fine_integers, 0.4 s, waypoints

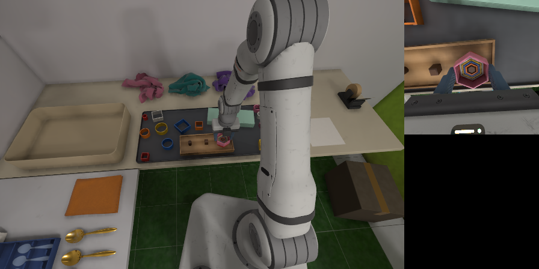R 456 146 859, 1 0 -100, 26 -97 0, 60. Camera -7 163 1559, 55 10 -83, 18 -98 0
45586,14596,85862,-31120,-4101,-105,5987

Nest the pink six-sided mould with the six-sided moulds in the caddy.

45604,14593,84787,-31120,-4102,-104,4947
